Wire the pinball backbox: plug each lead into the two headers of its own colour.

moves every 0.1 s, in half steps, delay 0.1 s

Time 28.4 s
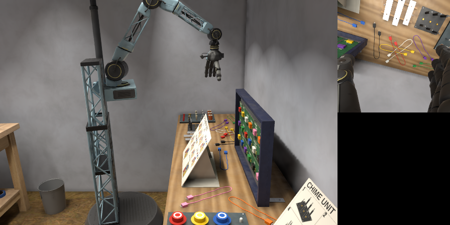C516 R577575715500600500483500599152t500408676i530590678m500590678r470590678e477449702

hold
R496500502t500503500i500497500m500497500r500497500
R488500503t500507500i500493500m500493500r500493500
R468500507501502497500t500510500i500490500m500490500r500490500
R444502511502504495500t500510499i500490499m500490499r500490499
R424502515504506494500t500509499i500490499m500490499r500490499
R411500516506506493500t500508500i500490500m500490500r500490500
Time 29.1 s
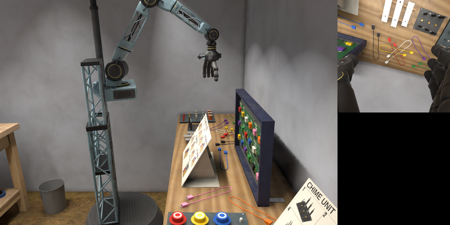C516 R569575717502600501485500599136t500419676i530578678m500578678r470578678e469444703

R407502517506508493500t500507500i500489500m500489500r500489500
R406502518504508494500t500507500i500489500m500489500r500489500
R406504518504506494500t500507500i500488500m500488500r500488500
R406504518504506494500t500507499i500489500m500489500r500489500
R409502517504506494500t500508499i500488500m500488500r500488500
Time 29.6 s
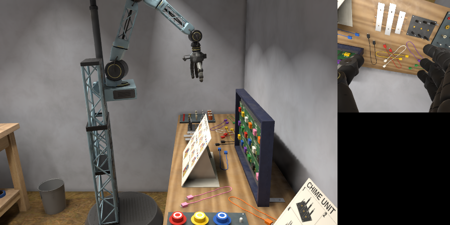C516 R546576722509599505491496599109t500429676i530561678m500561678r470561678e447435704

R418502517504506494500t500509499i500488500m500488500r500488500
R438502513503504497500t500509500i500488500m500488500r500488500
R462502507502502499500t500510500i500488500m500488500r500488500
R484500503t500511500i500488500m500488500r500488500
Rt500511500i500488500m500488500r500488500
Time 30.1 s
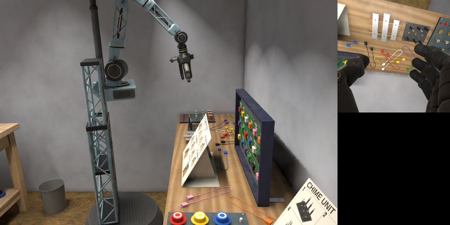C516 R530577725514599506494494600080t500441676i530544678m500544678r470544678e434432705

Rt500510500i500488500m500488500r500488500
R500500500t500511500i500488500m500488500r500488500
Rt500511500i500490500m500490500r500490500
Rt500512500i500495500m500495500r500495500
Rt500512500i500497500m500497500r500497500
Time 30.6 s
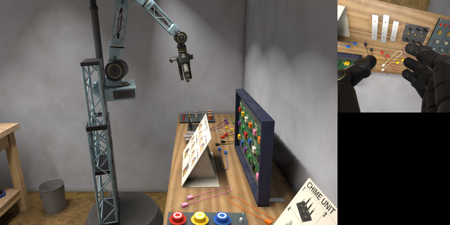C516 R530577725513599506494494600048t500456676i530527678m500527678r470527678e435432705

Rt500512500
Rt500512500
Rt500509498i500494499m500494499r500494499 B500500502
Rt500501500i500499500m500499500r500499500 B500500507
Rt500501500 B500500515
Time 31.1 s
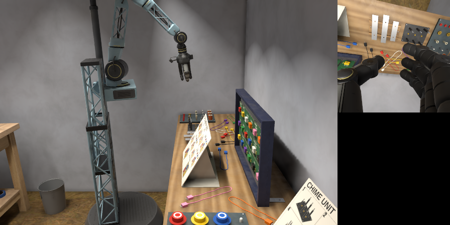C516 R530577725513599507494494600029t500471675i530524678m500524678r470524678e435432706

Rt500501501 B500500524
B500500531
R499500503i500501500m500501500r500501500 B500500538
B500500545
B500500552
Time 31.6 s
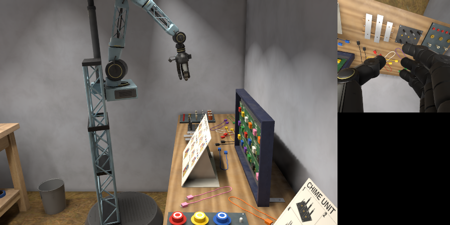C516 R527577739512599508484494599029t500472676i530525678m500525678r470525678e434432710

B500500558
B500500564
B500500569
B500500573
B500500576
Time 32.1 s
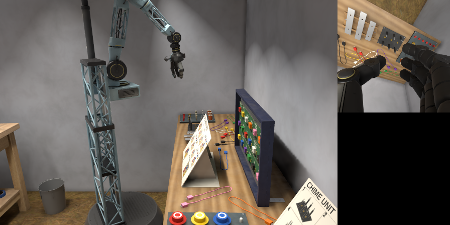C516 R515577766510599510463494593029t500472676i530525678m500525678r470525678e431432718

R498500501 B500500580
B500500582
B500500584
R500498500502500499500 B500500584
B500500585
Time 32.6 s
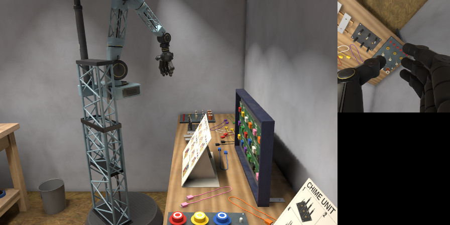C516 R492577797507599513438494578029t500472676i530525678m500525678r470525678e425432727

B500500584
R500500500 B500500582
B500500580
B500500577
B500500574
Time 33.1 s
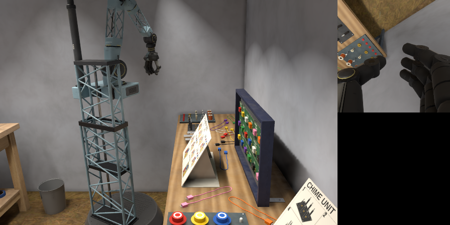C516 R460577821503599515418494557029t500472676i530525678m500525678r470525678e416432734

B500500569
B500500564
R502500499 B500500559
B500500553
B500500546
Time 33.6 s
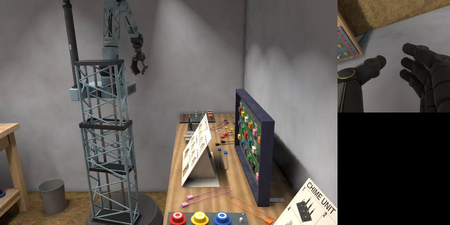C516 R431577832500599515407494537029t500472676i530525678m500525678r470525678e409432738

B500500539
R502500499 B500500532
B500500525
B500500517
R503500501 B500500509
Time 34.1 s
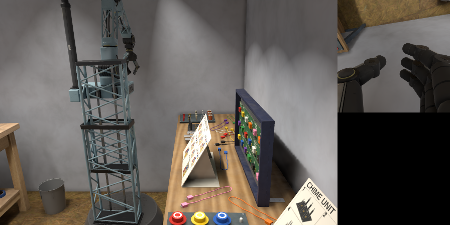C516 R416577836498599515403494525029t500472676i530525678m500525678r470525678e405432739

B498500502
R502500499 B493500500
B486500499
B479500500
B471500500
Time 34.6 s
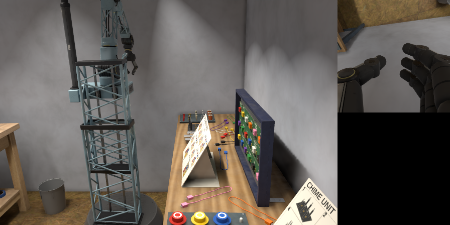C516 R414577832498599515403494524029t500472676i530525678m500525678r470525678e404432734

B464500500
B458500500
B452500500
B446500500
B440500500
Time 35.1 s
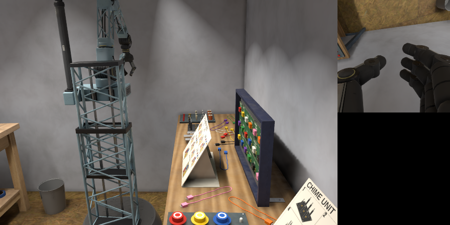C516 R411577812497599515403494524029t500472676i530525678m500525678r470525678e401432712

B436500500
B432500501
B429500501
B426500501
B424500500
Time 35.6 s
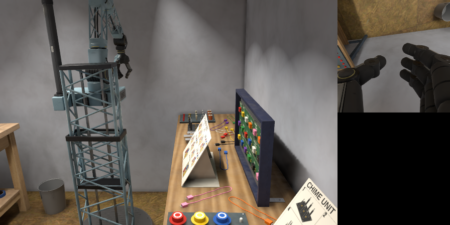C516 R407577778497599515403494524029t500472676i530525678m500525678r470525678e397432677

B422500500
B422500500
B422500500
B423500501
B425500501
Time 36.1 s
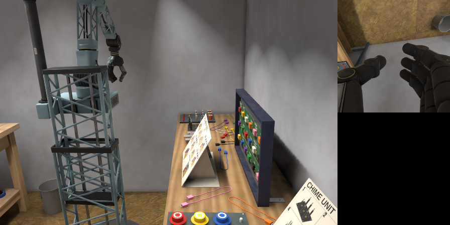C516 R402577739497599515403494524029t500472676i530525678m500525678r470525678e391432638

B427500501
R501500502 B430500500
B434500500
B438500500
B443500500
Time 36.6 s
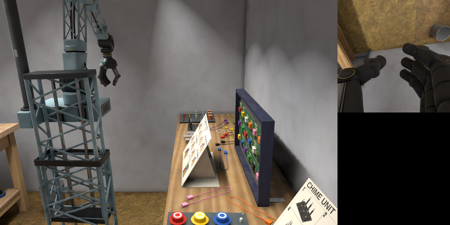C516 R397576704497599515403494524029t500472676i530525678m500525678r470525678e387432604

B448500500
B454500500
B460500500
B467500501
B474500501
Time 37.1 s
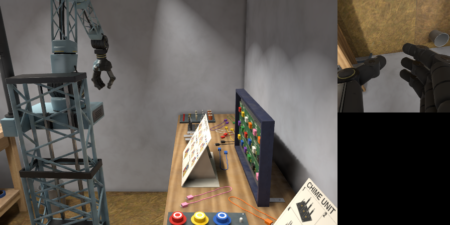C516 R394576680497599515403494524029t500472676i530525678m500525678r470525678e384432581

B482500500
B489500500
B496500499
B499500495
B501500487
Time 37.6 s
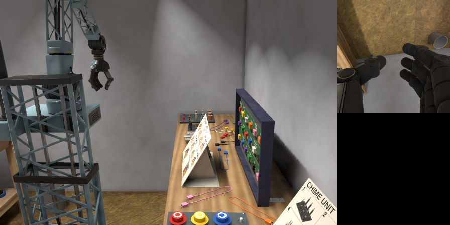C516 R393576673497599515403494524029t500472676i530525678m500525678r470525678e383432576

B500500478
B500500470
R502500499 B500500462
R502500499 B500500455
B500500448
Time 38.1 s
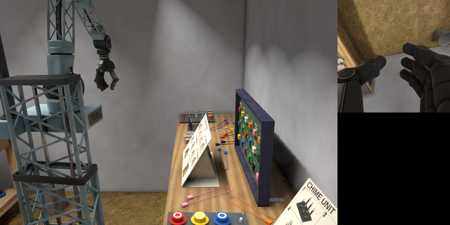C516 R406577671499599515406494533029t500472676i530525678m500525678r470525678e388432575

R502500499500502500500 B500500442
B500500436
R502500499 B500500431
B500500426
B500500422
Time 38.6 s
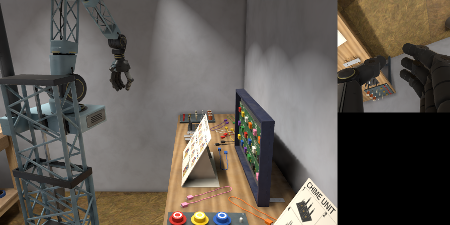C516 R434577661503599515416494554029t500472676i530525678m500525678r470525678e395432571

B500500419
B500500418
B500500417
B500500416
B500500416
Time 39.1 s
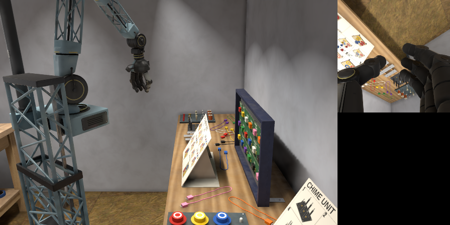C516 R467577639507599514435494575029t500472676i530525678m500525678r470525678e404432564

B500500418
B500500421
B500500424
B500500427
B500500432
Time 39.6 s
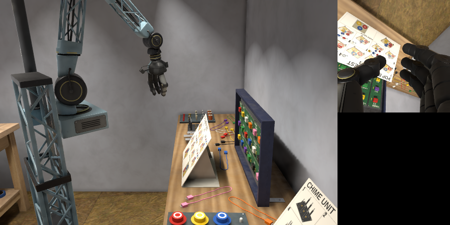C516 R491577610510599511458494591029t500472676i530525678m500525678r470525678e410432555

B500500438
B500500444
B500500450
B500500457
B500500465
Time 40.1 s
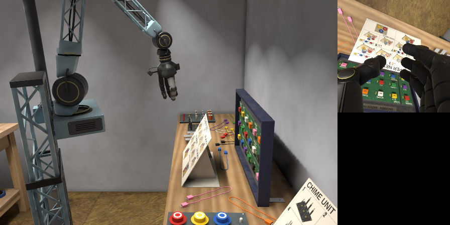C516 R503577585512599509478494597029t500472676i530525678m500525678r470525678e412432549

B500500473
R499500503 B500500482
B500500490
R499500503
hold
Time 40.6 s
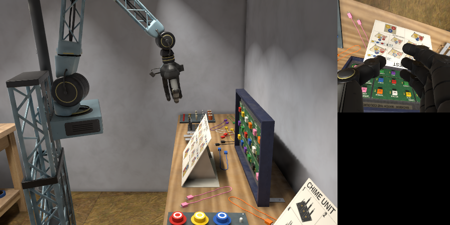C516 R506577575513599508485494599029t500472676i530525678m500525678r470525678e413432546

R500498500500498500500
hold
R500500500
hold
hold
hold
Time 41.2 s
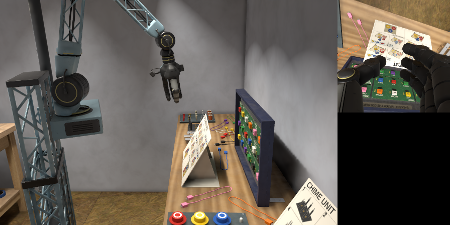C516 R506577576513599508484494599029t500472676i530525678m500525678r470525678e413432546

R503502503500504500500t500498500i500502500m500502500r500502500
R509506507498512501500t500497500i500503500m500503500r500503500
R519514514494528502500i500503500m500503500r500503500
R529522522493542503500
R536528528493552505500
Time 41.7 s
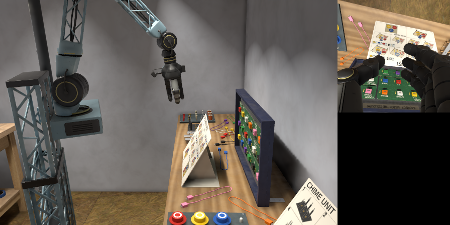C516 R509579578513599503502497600035t500470676i530528678m500528678r470528678e419433548

R538528529492556506500
R540530529492560506500
R542530532492562508500
R543532534495564509500
R544532533495564509500
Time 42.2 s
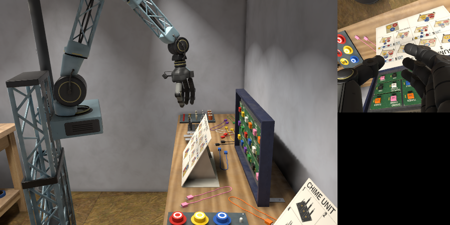C516 R519587586504600492552505585035t500470676i530528678m500528678r470528678e437440558

R544532532495564509500
R542532532498564510500
R542532532498564510500
R544532532499564509500
R544532533500562511500
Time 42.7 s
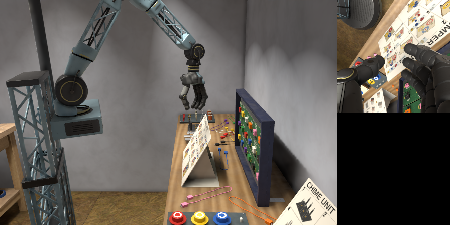C516 R530595594490599490589513544035t500470676i530528678m500528678r470528678e455451569

R543532530502562510500
R535528522504564509500
R524524510506562508500
R519528503504542505500
R524538505503518501500
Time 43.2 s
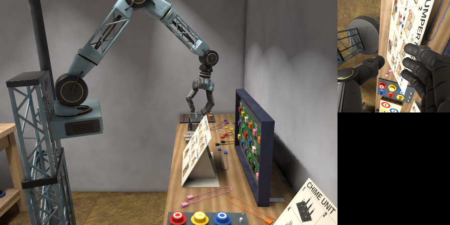C516 R538602599479598500598521495035t500470676i530528678m500528678r470528678e467461573

R527544508
R529546507500500500500
R528544505
R528544505
R525538507
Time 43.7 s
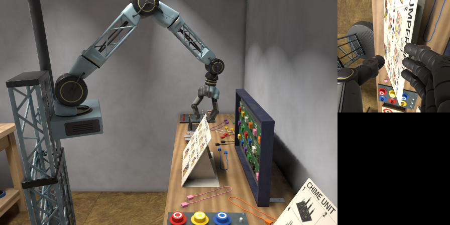C516 R545614601479598501597521493035t500470676i530528678m500528678r470528678e476470576

R518528506
R510514502
hold
hold
hold
R502510499
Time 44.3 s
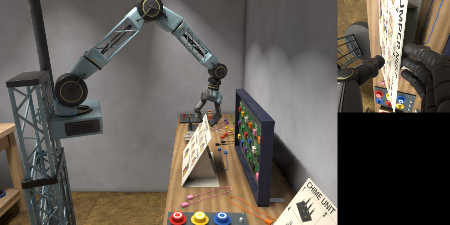C516 R548618601479598501598521493035t500470676i530528678m500528678r470528678e479473576

R504522500
R508536499
R508540499502500499500
R499542498
R491536499
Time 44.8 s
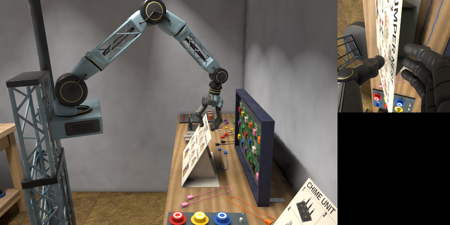C516 R549626601479598502598521494035t500470676i530528678m500528678r470528678e483478577

R487526501
R487518501
R494510500
hold
hold
